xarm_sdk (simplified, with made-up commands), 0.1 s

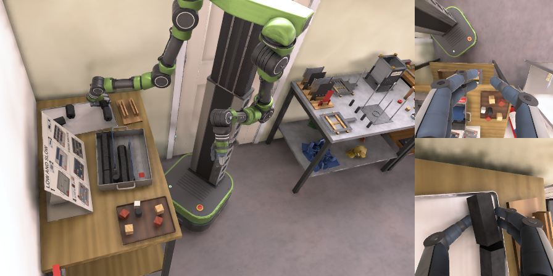R 278 -605 32, -52 -9 -85, -75 53 39, 37, tips 0 -27 145, 12 26 147, -12 29 147. L 340 221 263, 0 0 -100, 64 77 0, 21, tips 0 20 146, 12 -18 146, -12 -19 147. Base. Camera 1219 543 1484, -60 -27 -76, -56 81 16
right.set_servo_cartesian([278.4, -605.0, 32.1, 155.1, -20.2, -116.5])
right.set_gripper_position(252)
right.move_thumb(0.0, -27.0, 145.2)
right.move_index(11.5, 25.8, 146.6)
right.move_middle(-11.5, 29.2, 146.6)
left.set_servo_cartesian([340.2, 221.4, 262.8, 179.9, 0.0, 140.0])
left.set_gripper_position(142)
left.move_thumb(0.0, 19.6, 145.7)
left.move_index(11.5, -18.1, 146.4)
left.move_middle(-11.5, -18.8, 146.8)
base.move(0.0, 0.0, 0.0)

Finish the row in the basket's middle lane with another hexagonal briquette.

right.set_servo_cartesian([278.5, -605.4, 36.1, 155.2, -20.2, -116.5])
right.set_gripper_position(145)
right.move_thumb(0.0, -10.6, 140.5)
right.move_index(11.5, 13.7, 143.8)
right.move_middle(-11.5, 16.1, 143.7)
left.set_gripper_position(138)
left.move_index(11.5, -18.6, 146.4)
left.move_middle(-11.5, -18.9, 146.8)
base.move(0.0, 0.1, 0.0)
